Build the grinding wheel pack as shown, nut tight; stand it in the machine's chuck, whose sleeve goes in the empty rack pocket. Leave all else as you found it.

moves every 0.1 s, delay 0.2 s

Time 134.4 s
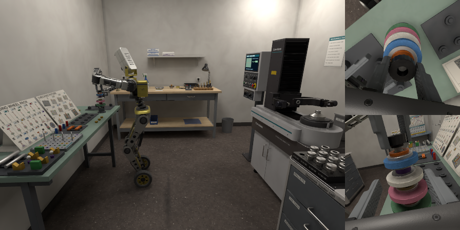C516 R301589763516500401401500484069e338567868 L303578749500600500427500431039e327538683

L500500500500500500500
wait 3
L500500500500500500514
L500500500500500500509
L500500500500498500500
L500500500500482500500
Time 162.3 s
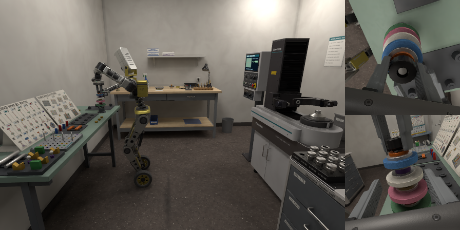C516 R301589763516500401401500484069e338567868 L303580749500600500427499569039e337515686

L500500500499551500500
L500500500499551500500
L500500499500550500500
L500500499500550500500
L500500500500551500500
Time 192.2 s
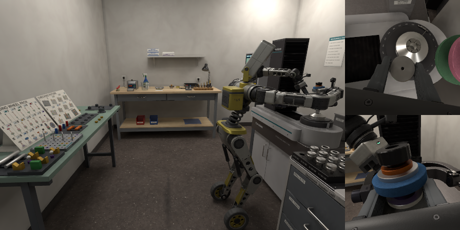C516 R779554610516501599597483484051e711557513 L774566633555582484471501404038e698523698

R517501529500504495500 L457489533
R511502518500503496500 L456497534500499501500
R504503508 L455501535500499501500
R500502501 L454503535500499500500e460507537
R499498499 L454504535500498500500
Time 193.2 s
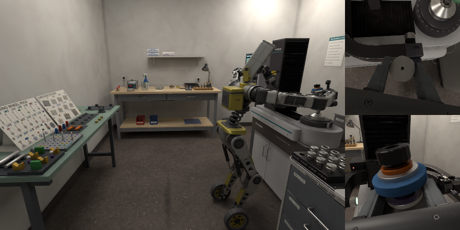C516 R787559622523501597595476478051e717561524 L728564672556582487476501403038e659532736

L486500510
L494499503
L497499501
L498499500
hold
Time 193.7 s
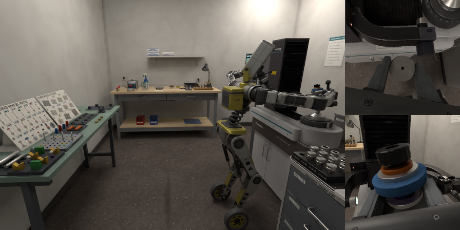C516 R787559622523500597595476478051e717561524 L723565676555582488476501403038e651537740

hold
hold
R498494499
R498493499 L498499499
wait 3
R499496500500500498500
R499498500
R498500500
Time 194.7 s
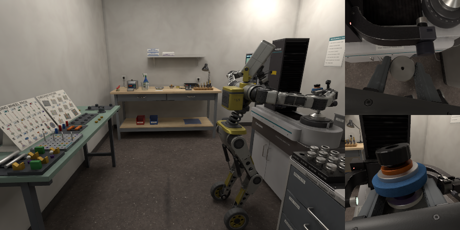C516 R787558622523501597595476478051e717561524 L723565675555582488476501403038e652537739

R496500500
R495498500
R494496500
R493496501
R493495501500500499500
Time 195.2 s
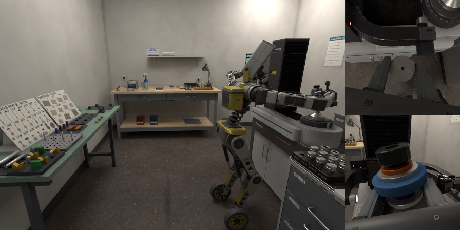C516 R786560622523501597594475478051e717562523 L723565675555582488476501403038e652537739

R493494501
R493494501
R496495500501500501500
R501495499502499504500
R508496497502499507500
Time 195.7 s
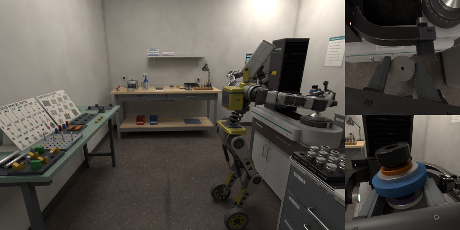C516 R784560623524501597594474478051e716562522 L723565675555582488476501403038e652537739

R515496496502500510500
R519496495503501512500e508492513
R519496495503500511500
R516496496503500509500
R511495497502500506500 L498498500
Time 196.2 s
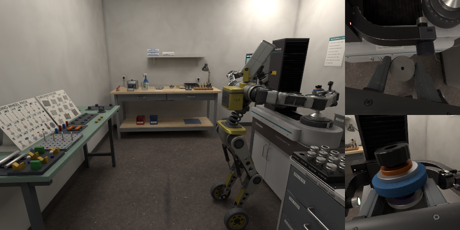C516 R792561621523501597597492478051e719560528 L723565675555582488476501403038e652537739

R505495498501501503500
hold
hold
R499497499
R499500499
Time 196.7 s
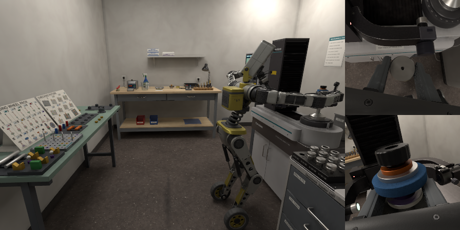C516 R796561620523501597597499477051e720560530 L723565675555582488476501403038e651537739

R499506500
R499510500
R499511499
R499510499
R499507500
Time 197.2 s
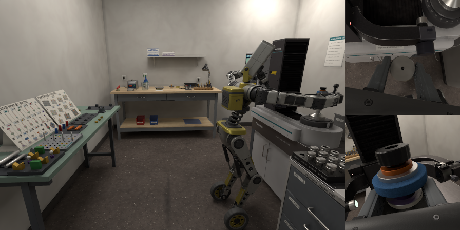C516 R796566620523501597597499477051e720564531 L723565675555582488476501403038e651537739

R499503500
R499499499
hold
hold
R499498499
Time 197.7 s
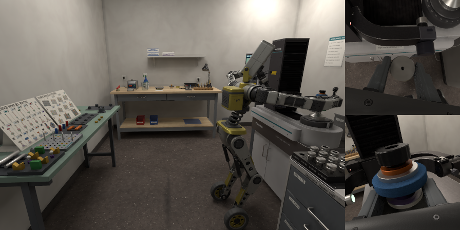C516 R796570620523501597597499477051e720566531 L722565675555582488476501403038e651537739

R499499499
hold
hold
hold
R499497500
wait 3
R499500499500500500519
R499501499
R500503500
hold
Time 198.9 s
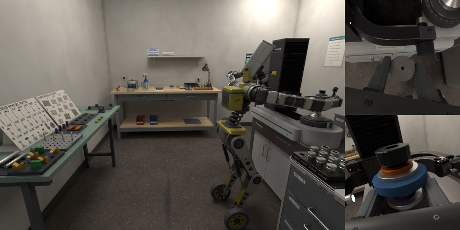C516 R795569620523500597597499477070e720566531 L722565675556582488476501403038e651537739

hold
R499502500
hold
R499501498
R499501493
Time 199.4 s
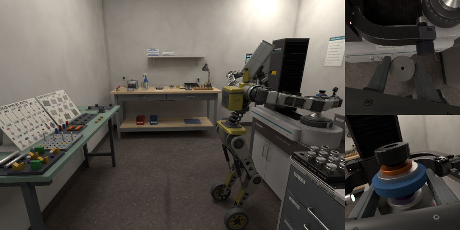C516 R796571620523501597597499477070e720566531 L722565675555582488476501403038e651537739

R496500484
R494500475
R492499467
R489498462
R484495460
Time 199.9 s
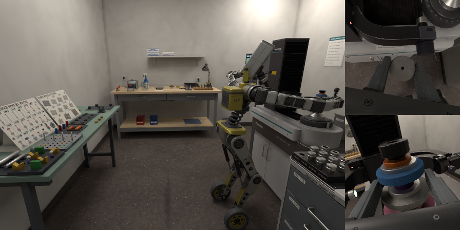C516 R794571612523501597597499477070e716566523 L722565675555582488476501403038e651537739

R479493460
R475491460
R475490464e474491469
R481492473
R488495484500499500500
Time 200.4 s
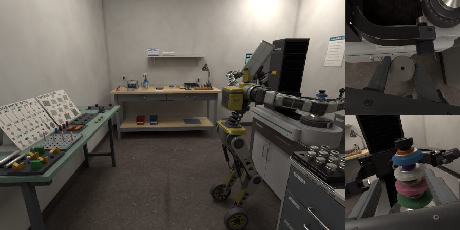C516 R783568591524501597597499476070e703564506 L722565675555582487476501403038e651537740

R495498493
hold
R500500500
hold
B498500498
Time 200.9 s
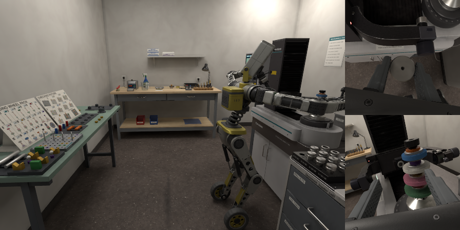C516 R779566585523501597597499477070e700563502 L722565675555582488476501403038e651537739

B490500491
B477500481
R498498498 B462501469
B451502460
L498498499 B443503453
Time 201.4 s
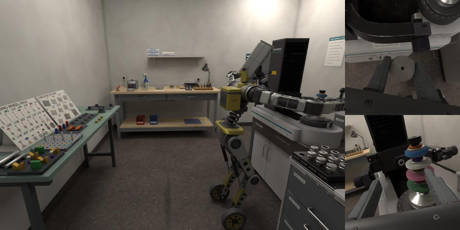C516 R769566576528501596596499472070e686563498 L717565670554582485471501404038e649537737

R499500500 B439503449
R499500500 B437503447
B440503449
B445502454
B454502462
